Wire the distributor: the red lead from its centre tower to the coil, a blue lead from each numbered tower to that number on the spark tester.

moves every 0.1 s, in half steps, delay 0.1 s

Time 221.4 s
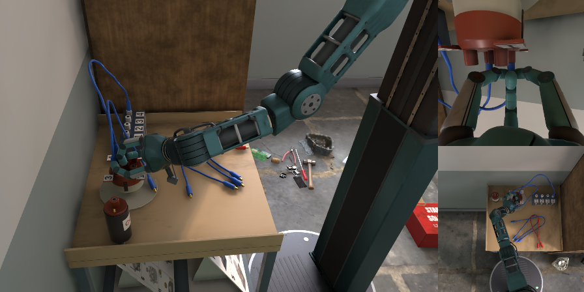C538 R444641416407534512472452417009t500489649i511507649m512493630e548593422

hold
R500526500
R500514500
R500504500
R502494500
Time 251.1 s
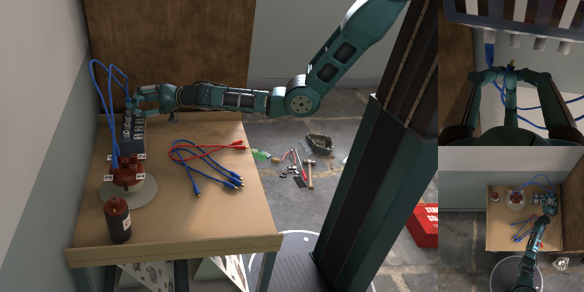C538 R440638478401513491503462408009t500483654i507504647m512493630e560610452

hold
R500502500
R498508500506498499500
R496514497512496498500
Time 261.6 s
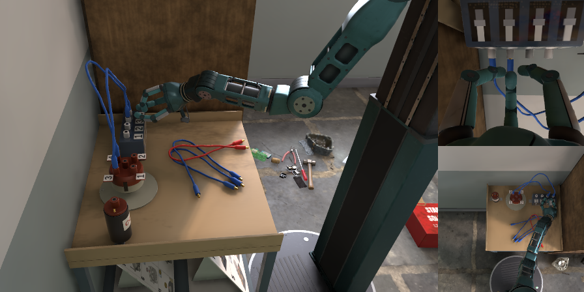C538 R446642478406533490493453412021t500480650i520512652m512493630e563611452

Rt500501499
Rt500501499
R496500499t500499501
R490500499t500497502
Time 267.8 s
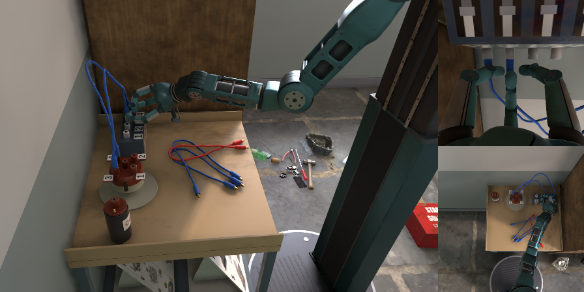C538 R439642478406533490493453412023t500479650i521512651m512493630e556608453

hold
Rt500499501
hold
Rt500498502
R498500502t500499501
hold
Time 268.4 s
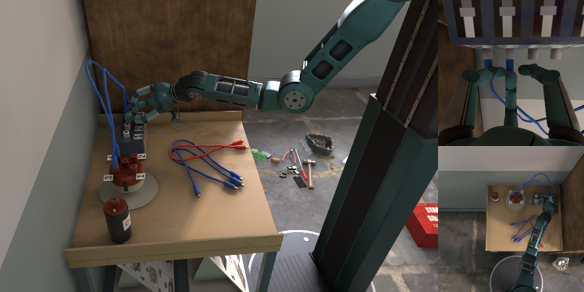C538 R440642477406533490493453412022t500480650i521512652m512493630e556608453

hold
Rt500499501
Rt500498501
Rt500497502
R504500501
R510498501
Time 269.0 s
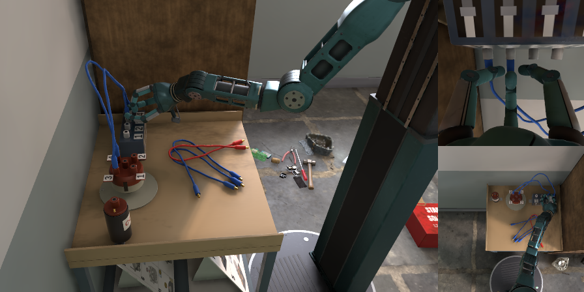C538 R439642478406533490493453412023t500478651i521512652m512493630e556608453

R522494501
R536490501
R553486499
R566482493
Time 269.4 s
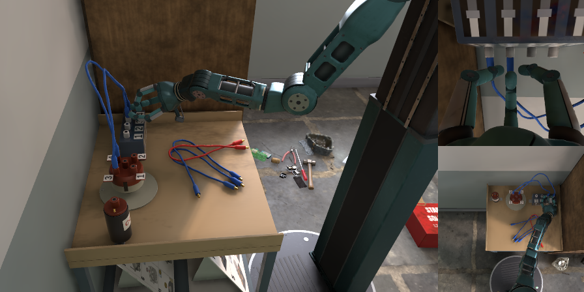C538 R443641478406533490493453412024t500477653i521512652m512493630e560610452

R575480486
R577480480
R569482483
R550486487
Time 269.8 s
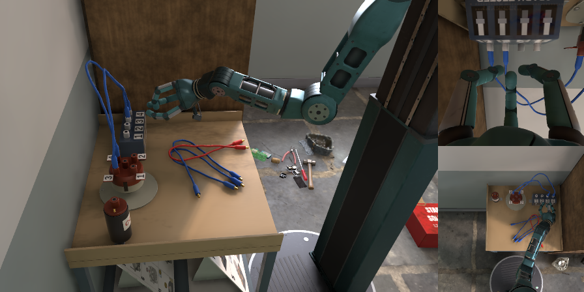C538 R458637476406533490492453412024t500477653i521512652m512493630e574615449

R529492492
hold
hold
hold
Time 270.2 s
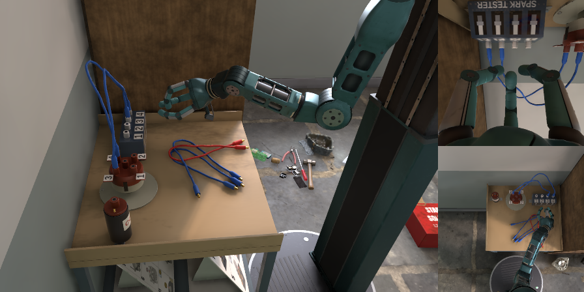C538 R465635474406533490493453412024t500477653i521512652m512493630e581616447

hold
R500498500
R500488500e500490500
R500472500e500474500
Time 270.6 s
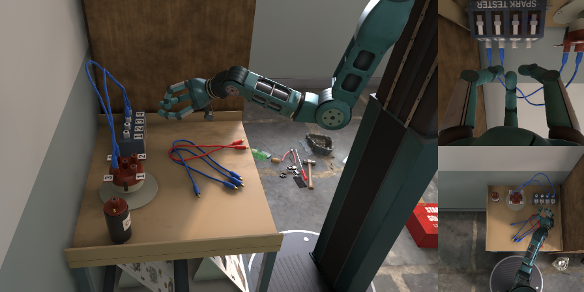C538 R465635474406533490493453412024t500477653i521512652m512493630e581616447

R500456500e500460500
R500448500e500456500
R500448500e498456500
R500456500e500456500
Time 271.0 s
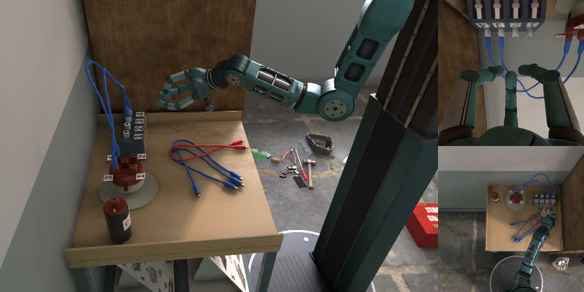C538 R465626474406533490493453412024t500477653i521512652m512493630e581609447

R500470500e502456500
hold
R500498500
hold
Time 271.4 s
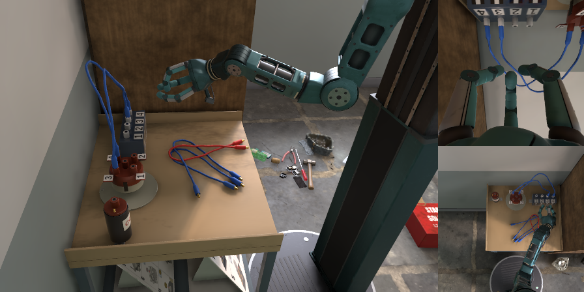C538 R465621474406533490493453412024t500477653i521512652m512493630e581601447

hold
hold
R504502501501500496500
R512506500503500492500
R522512499504500484500
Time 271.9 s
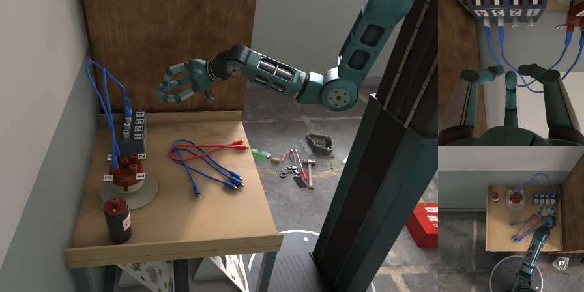C538 R465621474406534490492453412024t500477653i521512652m512493630e581602447

R531518498505500475500
R540526499507500465500
R551532499510500459500
R557538498510498453500
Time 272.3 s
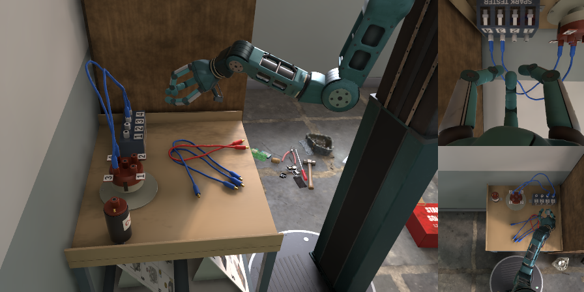C538 R471625474413549492485458410024t500477653i521512652m512493630e582602447

R559540498511498451500
R559540498509500449500
R559540498509500449500
R561542498507500448500
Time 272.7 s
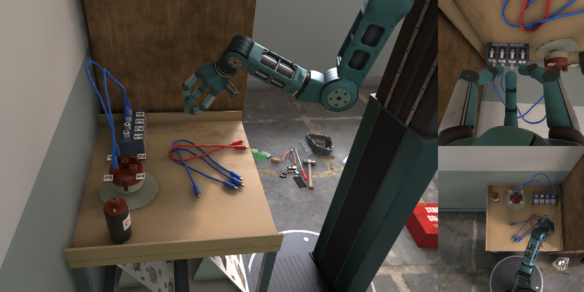C538 R484634473434575496473472408024t500477653i521512652m512493630e580601447

R561542498507500448500
R561542498507500448500
R561544498505500448500
R561546498505502448500
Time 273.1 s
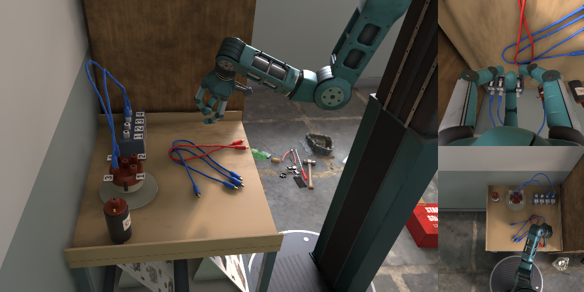C538 R498643473465594500466488407024t500477653i521512652m512493630e575600447

R561546498503502448500
R561544498503502450500
R559542498503504452500
R549536499503504460500
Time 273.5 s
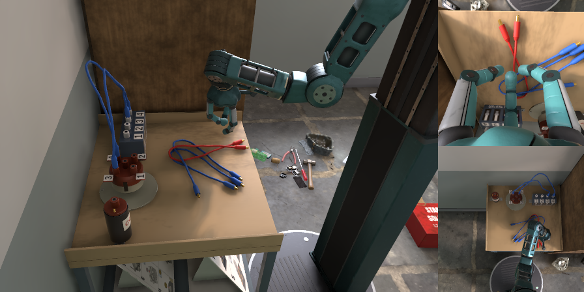C538 R511653473501600503463503407024t500477653i521512652m512493630e570599447

R538530499502504468500
R528520500501502478500
R518512500500502488500
R508506501501500494500
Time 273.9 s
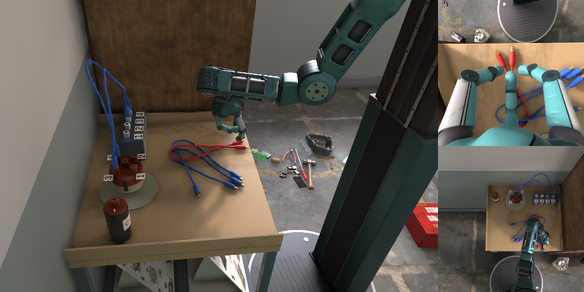C538 R521659473525597504463513408024t500477653i521512652m512493630e565598447

R502502500500500498500
hold
hold
R508510499500502500500
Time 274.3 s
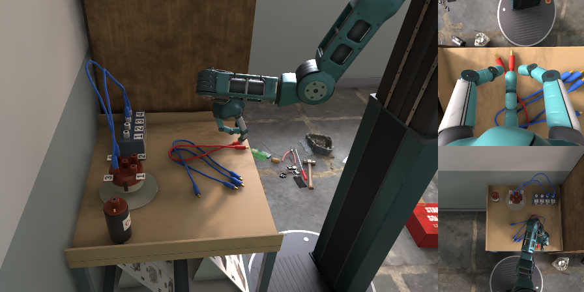C538 R522659473527596504463514408024t500477653i521512652m512493630e564597447

R518522498
R527532498498504500500
R527536498498506500500
R516536498
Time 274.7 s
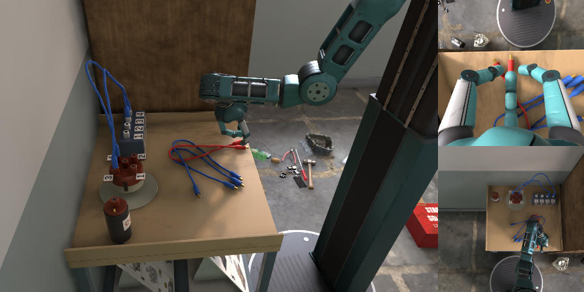C538 R525663472527596503462514409024t500477653i521512652m512493630e567598447

R504530501
R490518501
R482508502
R482502502
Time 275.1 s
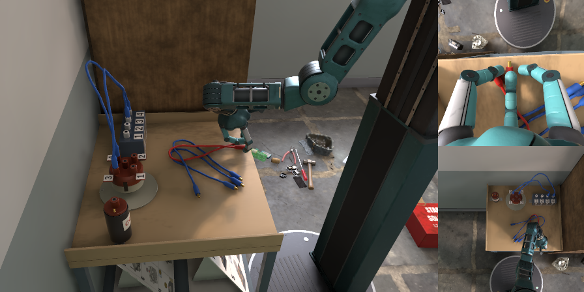C538 R526669472527596503460514409024t500477653i521512652m512493630e566598447

R486502502
R492500501
hold
hold
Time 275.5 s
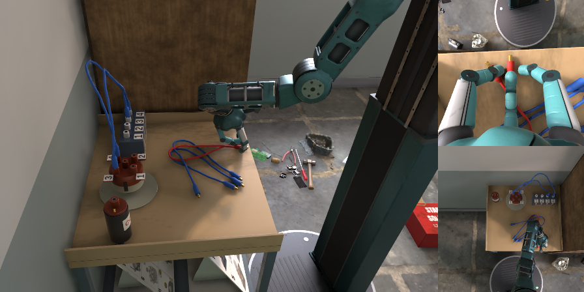C538 R523670473527596503460514409024t500477653i521512652m512493630e563597448

R500500500
hold
R500502500500500498500
R500502500501500494500
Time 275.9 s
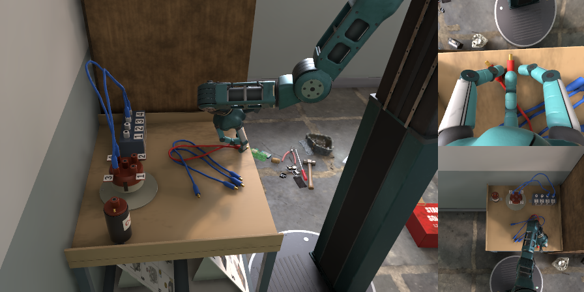C538 R523670473527596503460514409024t500477653i521512652m512493630e563597448

R498502500501500492500
R498504500501500492500t500500499
Rt500501499
Rt500502498
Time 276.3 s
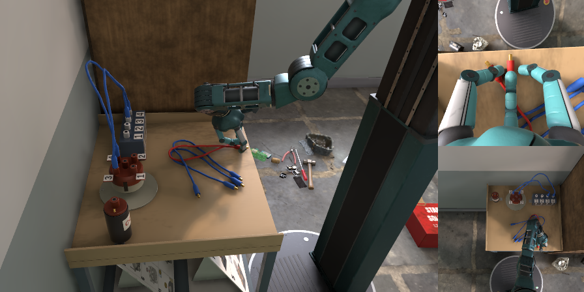C538 R523670473532595503460516410024t500477652i521512652m512493630e559595448

hold
Rt500502499
Rt500499501
Rt500498502
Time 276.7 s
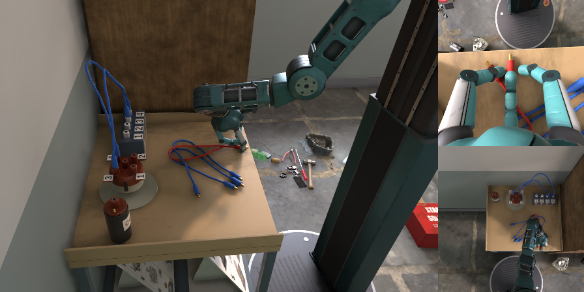C538 R523670473532595503461517410022t500479650i521512652m512493630e559595448

Rt500497502
Rt500499501
Rt500501499
Rt500504496
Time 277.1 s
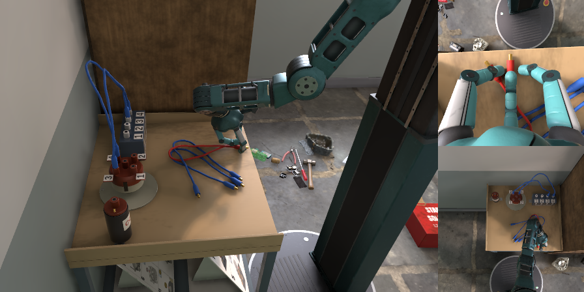C538 R523670473532595503461517410024t500477652i521512652m512493630e559595448

Rt500502498
Rt500498501
Rt500496503
hold
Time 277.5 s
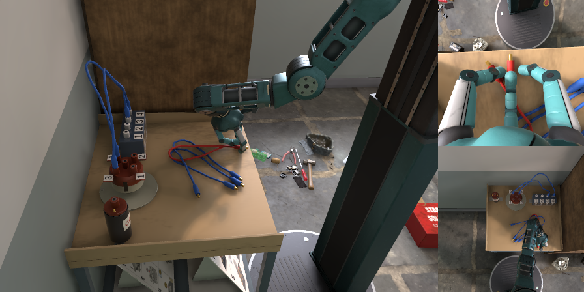C538 R523670473532595503461516410022t500480650i521512652m512493630e559595448

Rt500499501
Rt500503498
Rt500507495
Rt500507498i497498500
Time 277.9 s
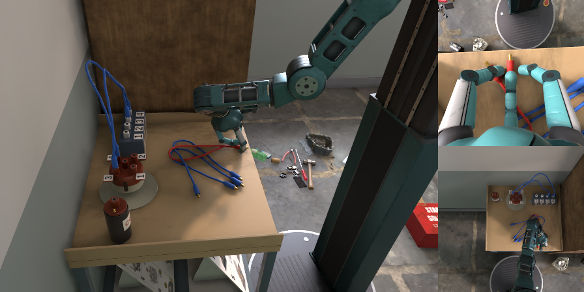C538 R523670473532595503461517410023t500478652i521512652m512493630e559595448

Rt500509502i483490495
Rt500505504i479488489
Ri480488488
Rt500507499i480488485
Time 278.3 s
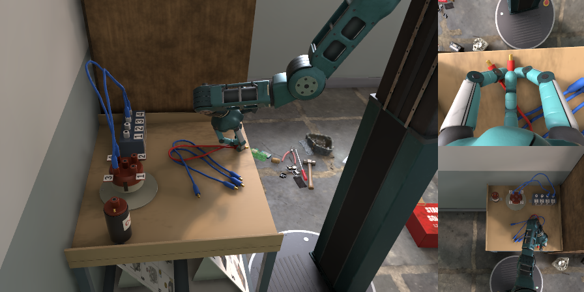C538 R523670473532595503461517410010t500486652i511506650m512493630e559595448

Rt500514495i480489485
Rt500522489i481489485
Rt500525486
Rt500526485
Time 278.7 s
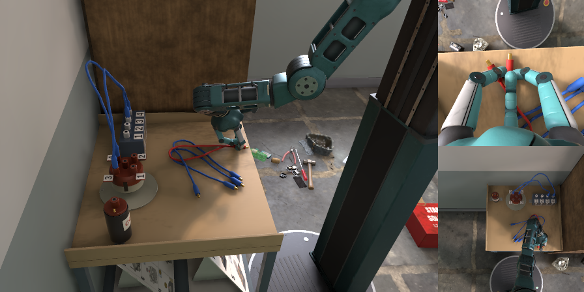C538 R523670473532595503461517410010t500484655i509505649m512493630e559595448

Rt500526484
hold
hold
R500496500500498502500
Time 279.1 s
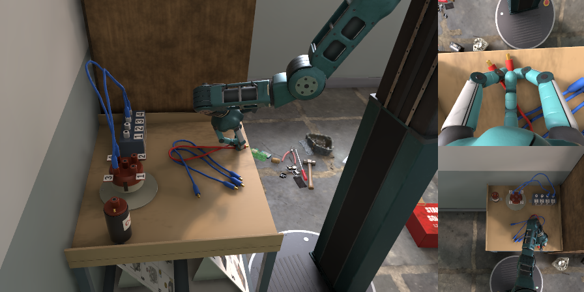C538 R523670473532595503461517410009t500488653i511506649m512493630e559595448

R498488500499498504500
R494476499499498508500
R490466499498500514500
R486454498499500524500
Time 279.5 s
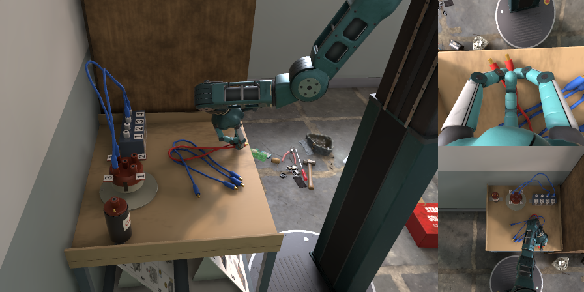C538 R522668473529596503461515409009t500489652i512507650m512493630e561596448

R482442498497502534500
R478436497496504542500
R476434497496506546500
R476434499495506550500
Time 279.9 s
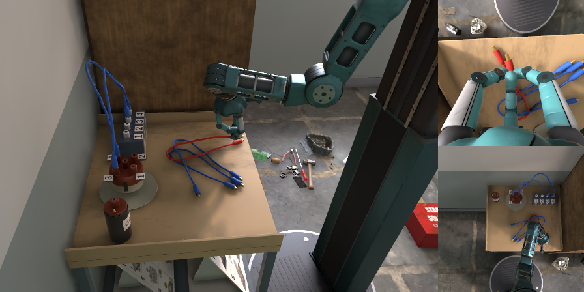C538 R518657472508600501458504409009t500489652i512507650m512493630e572600447

R474434498495508554500
R474436496495508554500
R472434496495508554500
R470432496495508550500
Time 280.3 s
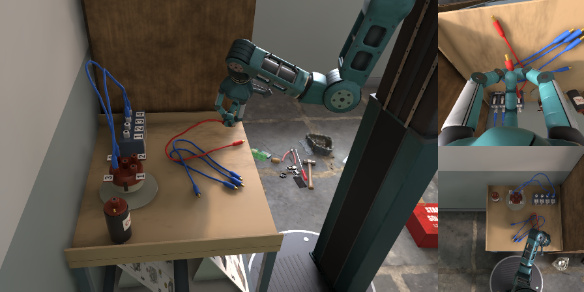C538 R512644472472596498455485412009t500489652i512507650m512493630e583602446

R466430495496508546500
R458428496499508540500
R452424497499508534500
R446420499500506528500
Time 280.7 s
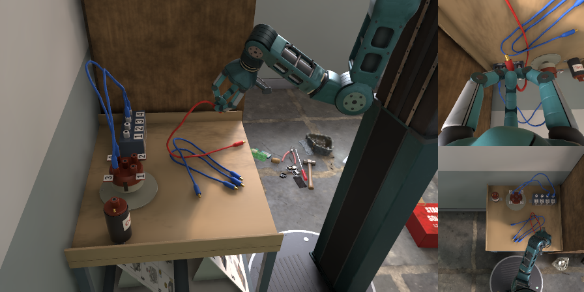C538 R504629471442582499458469415008t500489652i512507650m512493630e589602445

R442418498501506524500
R442418498501506522500
R442416498501506522500
R441416500501506522500
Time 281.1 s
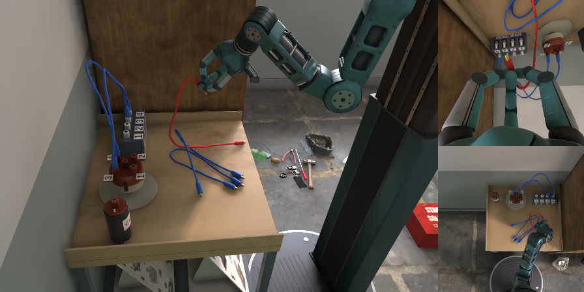C538 R492612471428570502460462417008t500490652i512507650m512493630e581601446

R441416500501506520500
R442420498501506520500
R444424498499506520500
R452434497500506518500
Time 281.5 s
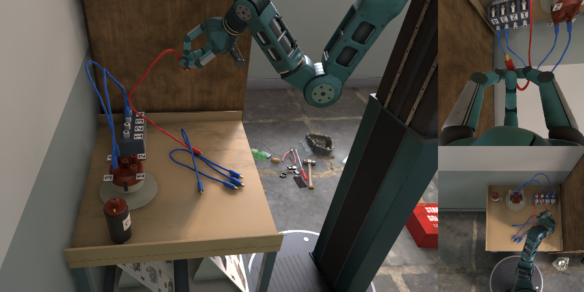C538 R480594471419558506463457418008t500490652i512507650m512493630e568598447

R462444499500504516500
R474462498501504510500
R486476500501502506500
R494488499
